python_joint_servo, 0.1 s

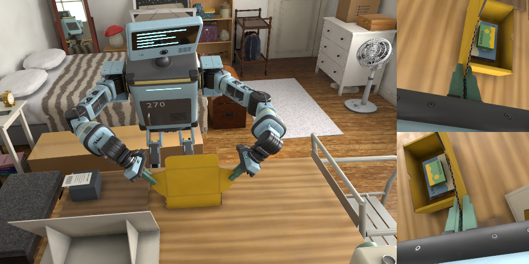R joints 111 25 -83 68 112 -64 -45, 632 -47 959, 5 63 -78, 99 -13 -4, 2. L joints 111 37 -82 49 123 -86 -81, 643 260 961, -5 -64 -76, -100 4 4, 2. Torso joints 408. Base. Camera 1569 79 1767, -84 5 -54, 8 100 -3
right.servo_j([1.936, 0.432, -1.454, 1.187, 1.954, -1.123, -0.784])
right.gripper.move(0.002)
left.servo_j([1.941, 0.640, -1.427, 0.851, 2.155, -1.504, -1.409])
left.gripper.move(0.002)
torso.move(0.408)
base.move(0.000, 0.000, 0.000)

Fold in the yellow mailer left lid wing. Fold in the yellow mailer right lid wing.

right.servo_j([1.938, 0.454, -1.463, 1.237, 1.932, -1.085, -0.720])
right.gripper.move(0.000)
left.servo_j([1.936, 0.678, -1.425, 0.925, 2.148, -1.457, -1.353])
left.gripper.move(0.000)
